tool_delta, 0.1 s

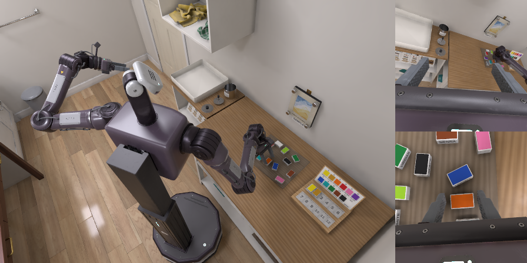R 284 1216 727, 36 84 -40, -74 -1 -68, 54. L -463 718 1035, 84 48 24, 44 -36 -82, 110. Base. Camera 1260, -9 78 62, 99 11 0

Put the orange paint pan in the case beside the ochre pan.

R493500512501500501486 L500500500500500500500 B500500500
